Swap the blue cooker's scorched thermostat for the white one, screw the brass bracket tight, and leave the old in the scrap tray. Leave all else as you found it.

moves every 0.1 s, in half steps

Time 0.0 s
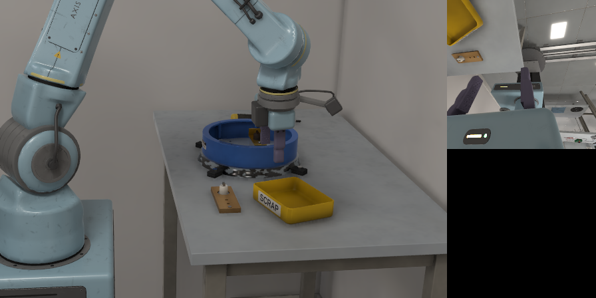C519 R526608542506599508523507403072e458511551

hold
B500503500
B500507500
B500508500
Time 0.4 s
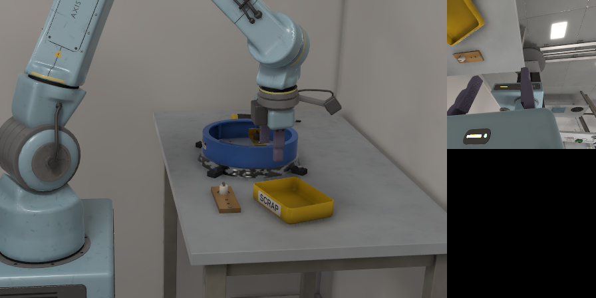C519 R526608544506599508523507403072e457511553

hold
hold
hold
hold
hold
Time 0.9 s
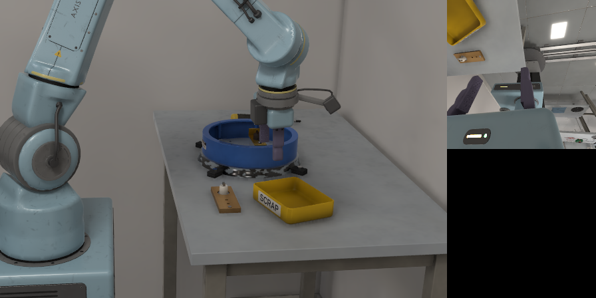C519 R526608545506599508523507403072e457511554

B500500504
B500500514
B500500528
B500500541
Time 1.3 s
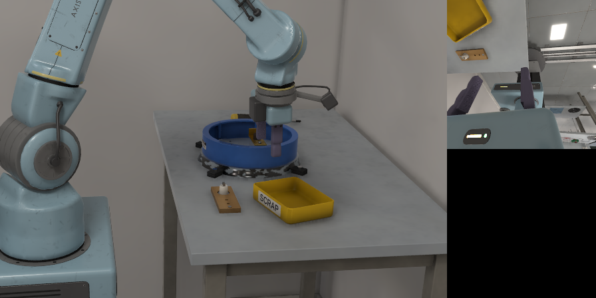C519 R525608551505599509529507405072e457511556

B500500553
B500500562
B500500569
B500500572
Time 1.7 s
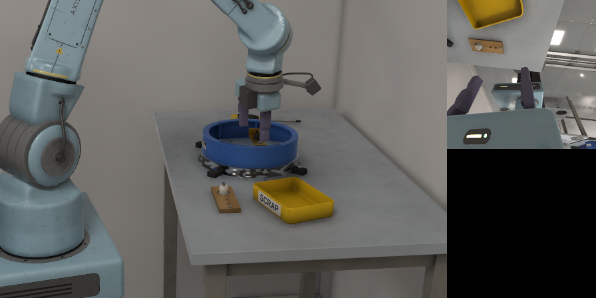C519 R520608573504599510547507412072e452511564

B500500575
B500500573
B500500568
B500500561
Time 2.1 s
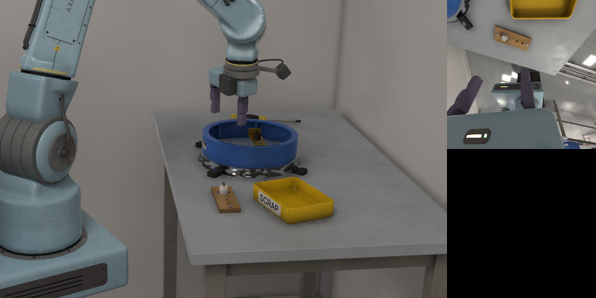C519 R509608596502599510565507424072e445511573

B500500551
B500500540
B500500527
B500500512
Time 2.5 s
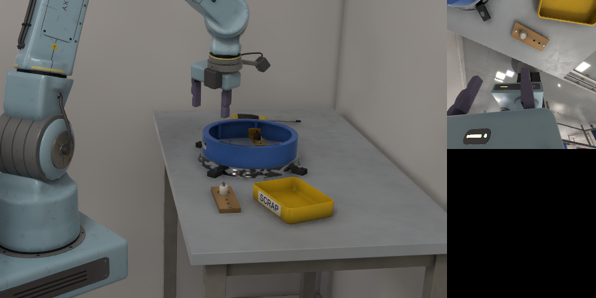C519 R502608606501599510572507431072e440511577

hold
hold
R506502520500494500460 B500500500
R514506544498484500460
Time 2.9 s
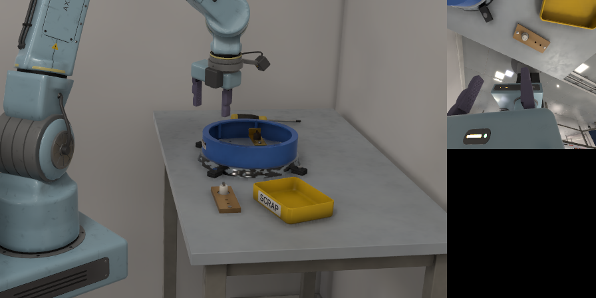C519 R503608609500599510575506434065e440511578

R523510570496476501460
R530510587496470499460
R535512599498466500467
R535512601498464500500
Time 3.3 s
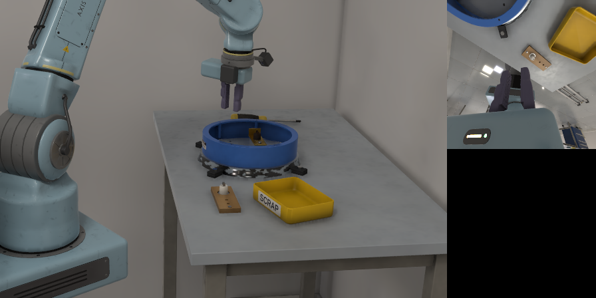C519 R510610629498600507588505453013e446518591

R537512603496462499500
R534514605496464499500
R537514603498466500500
R537514603498464498500
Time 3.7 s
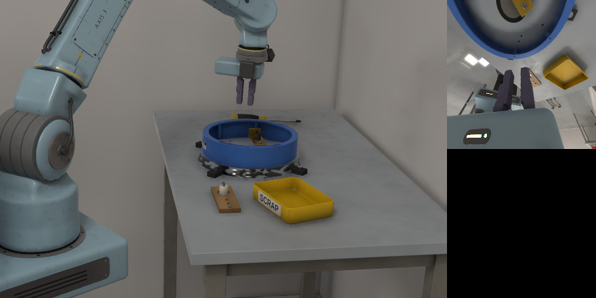C519 R517613651497600504598503478013e455531605

R537516603498464498500
R537520601496464497500
R534524594498466498500
R530526585498468498500
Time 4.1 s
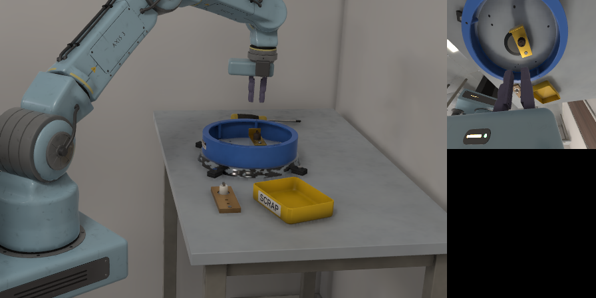C519 R525617672498600501600502504013e465548617

R523524568499472496500
R519520549500480498500
R511508527500490498500
hold
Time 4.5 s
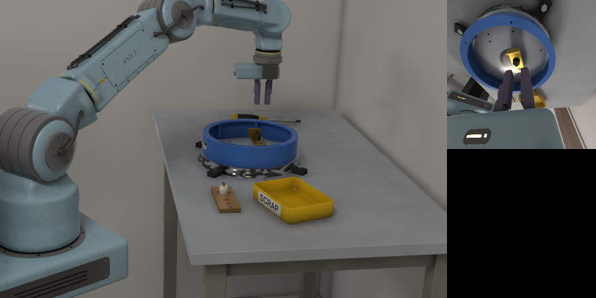C519 R528620681500600500599500516013e472563623

hold
hold
R497520495
R490542490
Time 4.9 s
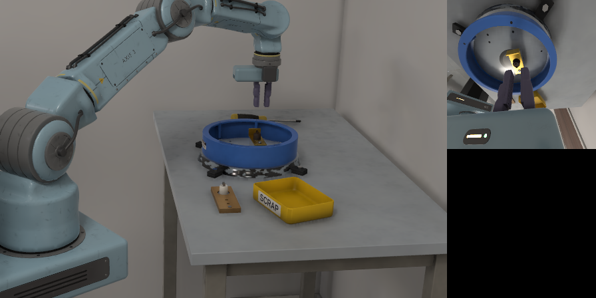C519 R527623681500600500599500517013e471563623

R486560487
R485570485
R488564487
R493548493
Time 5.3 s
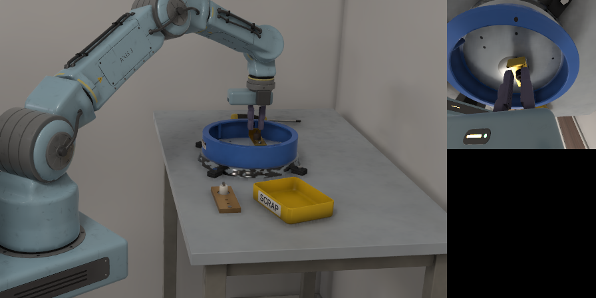C519 R525637678500600500599500517013e469562624

R496534497
R498522500
R500510500
R500506500
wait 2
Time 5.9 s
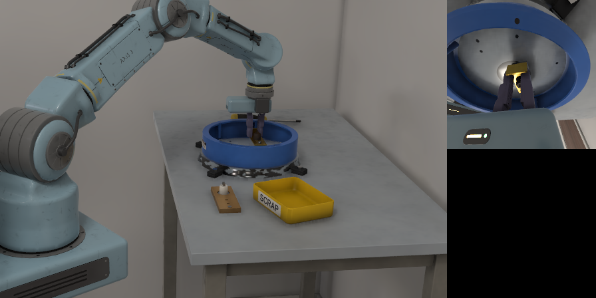C519 R524640678500600500599500517013e469563625

R500510500500500500493
R500512500500496502493
R498512502500480502493
R496512501500458502494
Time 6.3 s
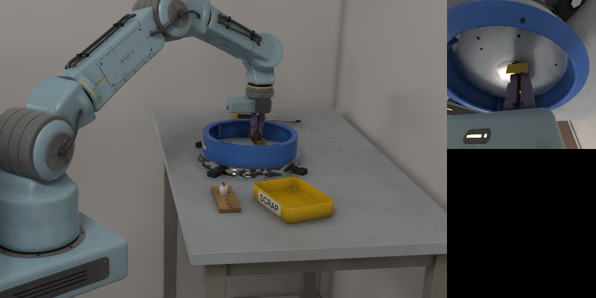C519 R524640678500600501596500526001e470563624

R495512503500426502500
R493512505500400502500
R493512507500390502500
R491512506500386502500
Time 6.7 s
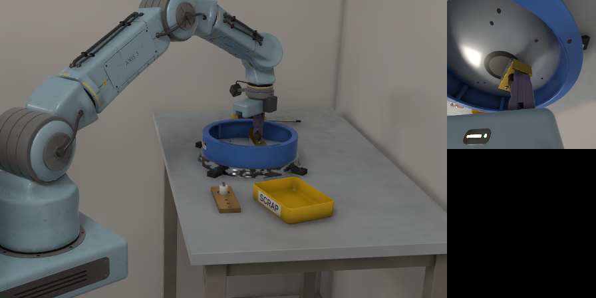C519 R525640678501600501555499583000e473562622

R489512506499386504500
R484512507499386504500
R482512507499386504500
R482512507499386504500
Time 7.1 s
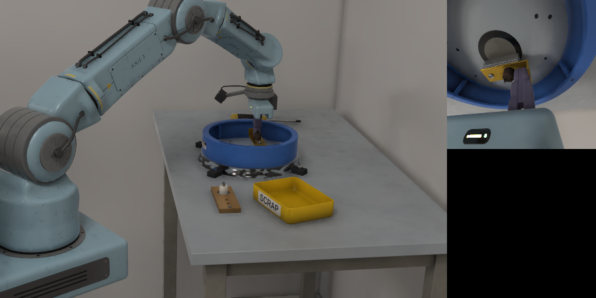C519 R524640678501600500475500597000e477561618

R485512505500386502500
R483512505499386504500
R483512505499384504500
R485512505501384504500
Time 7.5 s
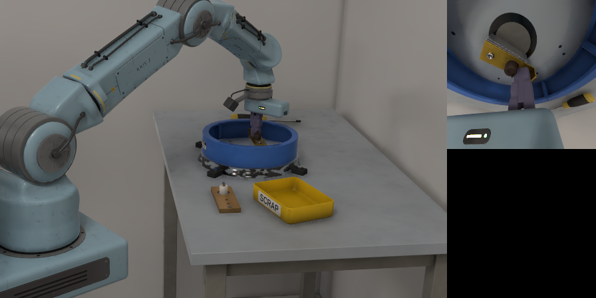C519 R524640678501600500412500547000e481561614

R485512503500386502500
R487512502500386502500
R494512499499390504500
R497512495499394504500
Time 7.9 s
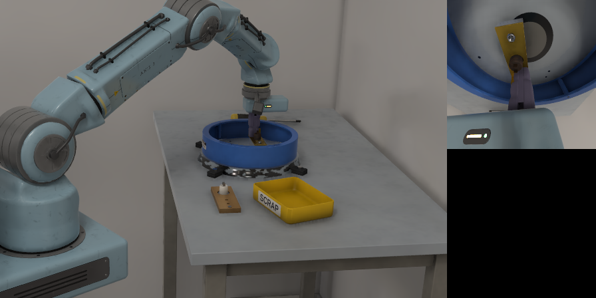C519 R522640678500600500406501467000e485561612

R497512495500392502500e526512481
R499512496500390502500
R499510496500392502500
R500510498500392502500
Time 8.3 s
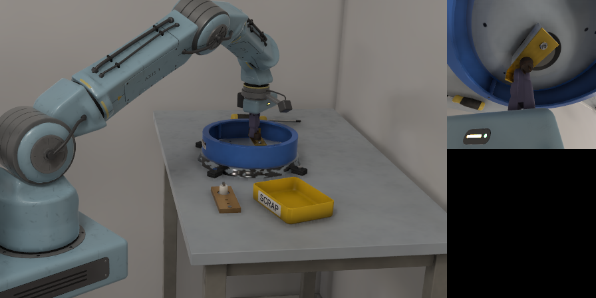C519 R522640677501600500458501409000e489563608

R502510498500394502500
R509510498500398502500
R513510496500402502500
R513510496500426500500
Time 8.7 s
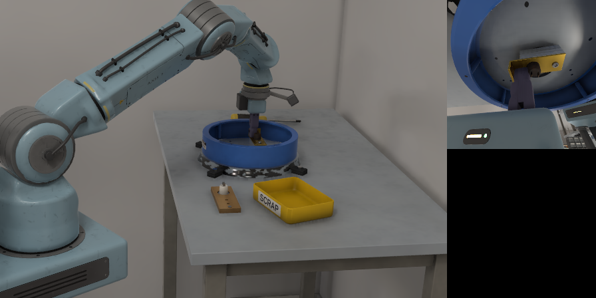C519 R522640678500600500529500404000e492565606

R511510496500464500500
hold
hold
hold
R507494495
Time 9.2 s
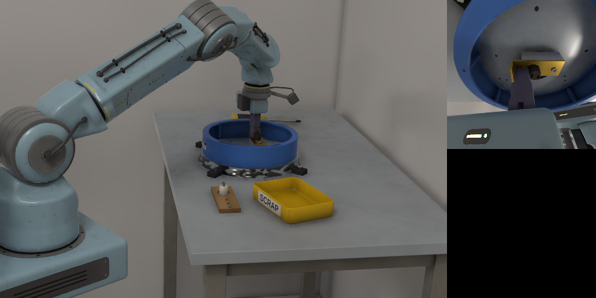C519 R522640678499600501537501407000e492565606

R507478495
R507464495498508500500
R505464493498518498500
R506476491500540498500
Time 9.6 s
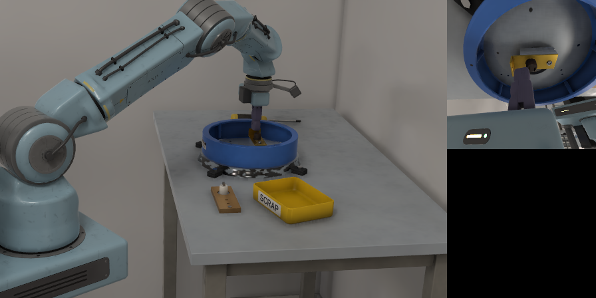C519 R523635677500600500531500405000e491562605

R504490493500564500500
R504498493498578500500
R502500492498584500500
R502500492498586498500
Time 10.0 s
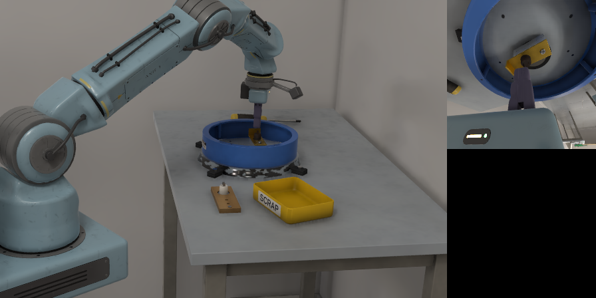C519 R524633675500600500477500403000e489559605

R504500491498586498500e495490497
R502498490500586500500
R504498489500584500500
R502498490498586498500
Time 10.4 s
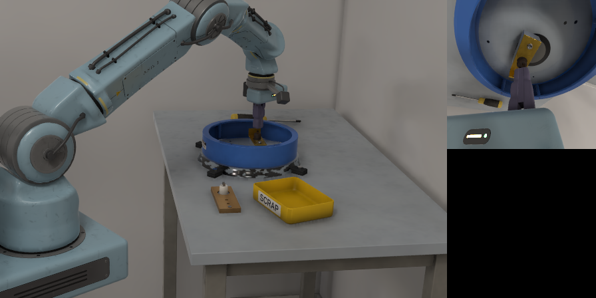C519 R524633673500600500429500430000e488557605

R502500492498586498500
R502498492500586500500
R502500490500584500500
R502500490498586500500
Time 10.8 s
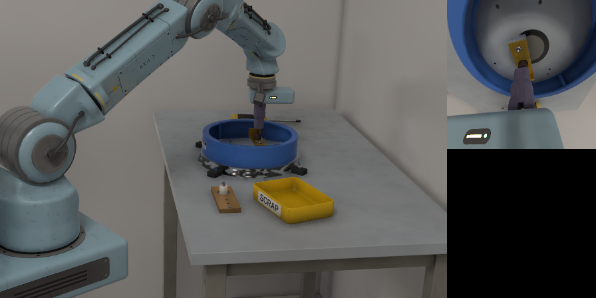C519 R525633671500600500400500495000e485554606

R502498492498586500500
R504498491500586498500
R504498491500586498500
R502500490498586500500
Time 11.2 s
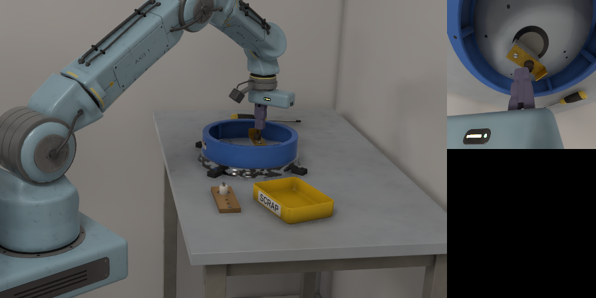C519 R525632669501600500417501556000e482552607

R502500490498586500500
R502498492500580500500
R504498493500576500500
R501500494500558500500
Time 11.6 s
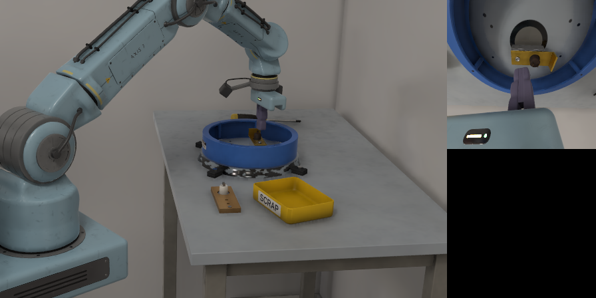C519 R526632667500600500465500594000e478551609

R501500496500540500500
R501500496500520500500
hold
hold
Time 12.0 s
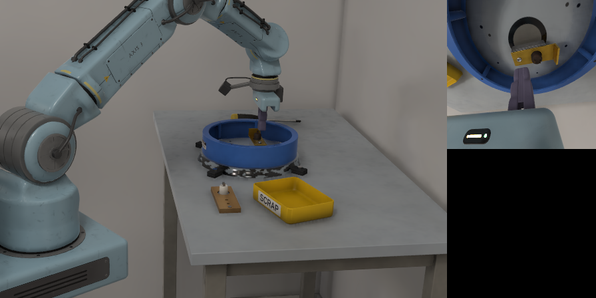C519 R526632666500600500483500599000e477550610

hold
hold
R495512503500500500514
R493524505
R495530503
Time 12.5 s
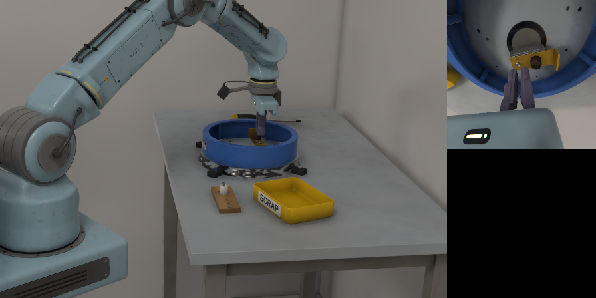C519 R525636667500600500483500599012e477551611

R498528500
R500522498
R500516498
hold
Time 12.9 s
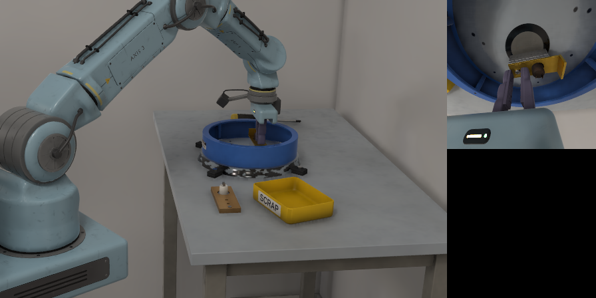C519 R525640667500600500483500599014e478553611

hold
hold
R500500500500500500486
hold
hold
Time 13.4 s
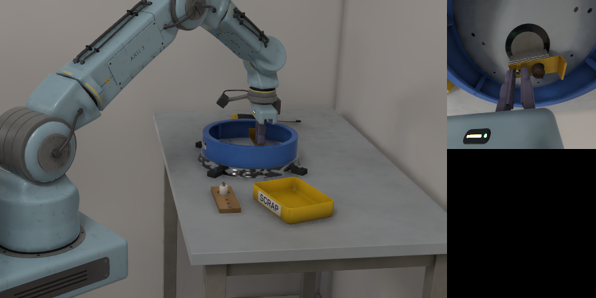C519 R525640667500600500483500599008e478553611

hold
hold
R500500502500500500500
R498500502500490500500
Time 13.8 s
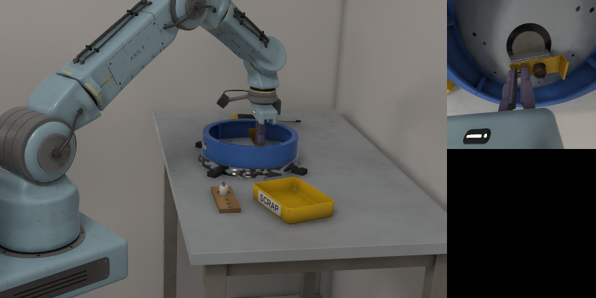C519 R525640666500600500483500599007e478553611

R498500500500472500500
R498500500500446502500
R496500499502416502500
R496500499502398500500
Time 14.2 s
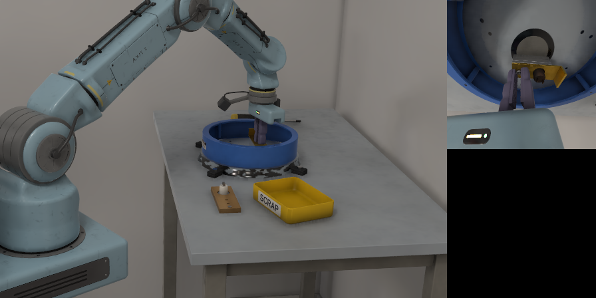C519 R525640666500600499447500585007e481553609

R496500497502392500500e525500474
R498500498502392502500
R498500498502392502500
R498500498502392500500
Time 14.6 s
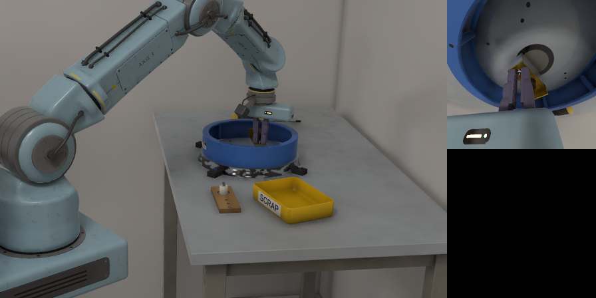C519 R524640665500600499405500530007e486553604

R498500498502390500500
R500500498502392502500
R500500498502392502500
R500500498502394502500
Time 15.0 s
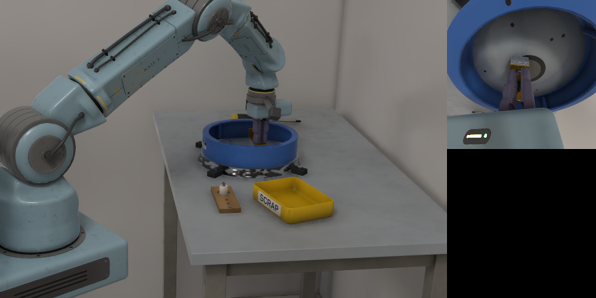C519 R525640665500600499413500451007e490555600

R500500498502394502500
R502500498502398502500
R502500500502398502500
R502498500502400502500
